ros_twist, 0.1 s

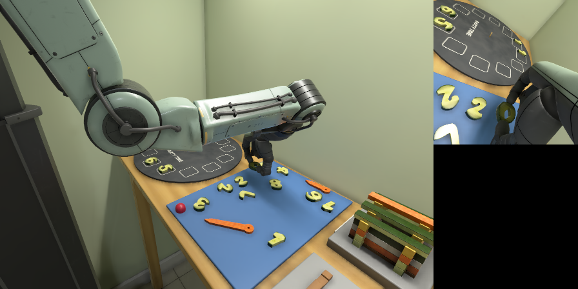R 343 390 913, -1 0 -100, -63 78 1, 20, tips 23 29 129, 23 83 130, 8 53 80, -14 51 71. Base. Camera 415 -185 1270, -28 85 -44, 95 32 0

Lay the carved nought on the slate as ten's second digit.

twist: {linear: {x: -0.229, y: 0.176, z: -0.003}, angular: {x: 0.02, y: -0.01, z: -0.94}}
gripper: {position: 0.005}
thumb: {thumb_x: 0.000, thumb_y: 0.000, thumb_z: 0.000}
index: {index_x: 0.000, index_y: 0.000, index_z: 0.000}
middle: {middle_x: 0.000, middle_y: 0.000, middle_z: 0.000}
ring: {ring_x: 0.000, ring_y: 0.000, ring_z: 0.000}
cmd_vel: {linear: {x: 0.000, y: 0.000}, angular: {z: 0.00}}
